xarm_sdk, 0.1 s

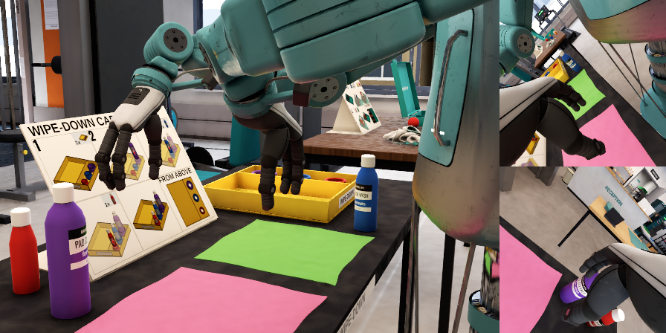R 564 -18 203, 1 1 -100, 38 93 2, 68, tips 15 6 125, 21 88 126, 4 89 125. L 337 48 202, -1 -2 -100, 32 95 -2, 68, tips 15 -5 125, 21 -88 126, 4 -88 125. Base. Camera 288 773 384, 12 -97 -20, -99 -13 0
right.set_servo_cartesian([564.2, -18.0, 203.0, 179.1, 0.2, 157.9])
right.set_gripper_position(600)
right.move_thumb(15.0, 5.6, 124.5)
right.move_index(21.0, 87.9, 125.7)
right.move_middle(4.1, 88.6, 125.4)
left.set_servo_cartesian([337.5, 48.4, 201.9, -178.9, 0.0, 161.4])
left.set_gripper_position(602)
left.move_thumb(15.2, -5.2, 124.5)
left.move_index(21.0, -88.0, 125.7)
left.move_middle(4.2, -88.3, 125.4)
base.move(0.0, 0.0, 0.0)

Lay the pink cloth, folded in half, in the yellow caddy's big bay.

right.set_servo_cartesian([565.3, -14.0, 203.4, 179.1, 0.2, 157.9])
right.set_gripper_position(601)
right.move_thumb(15.2, 5.2, 124.5)
right.move_index(21.1, 87.6, 125.7)
right.move_middle(4.1, 88.4, 125.4)
left.set_servo_cartesian([338.5, 52.5, 202.4, -178.9, 0.0, 161.4])
left.set_gripper_position(603)
left.move_thumb(15.4, -4.9, 124.5)
left.move_index(21.0, -87.7, 125.6)
left.move_middle(4.2, -88.1, 125.3)
base.move(-0.1, 0.0, 0.0)
